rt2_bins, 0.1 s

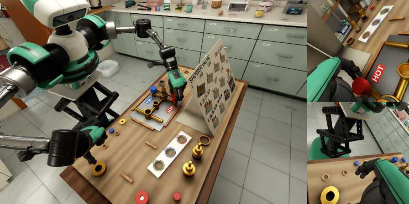R 421 -386 142, 0 -1 -100, -49 87 -1, 66, tips 15 6 124, 24 87 126, 6 87 125, -10 40 66, -22 39 59. L 604 30 77, 0 0 -100, -70 72 0, 41, tips 15 -19 125, 24 -75 125, 6 -76 125, -10 -41 58, -22 -41 52. Base. Camera 738 -545 604, -30 66 -69, 94 34 -8

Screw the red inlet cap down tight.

0 128 128 128 128 128 128 78 128 128 128 128 128 128 128 128 128 128 128 128 128 128 128 128 128 128 129 128 164 139 128 128 128 128 128 128 128 128 128 128 127 132 127 127 127 128 128 128
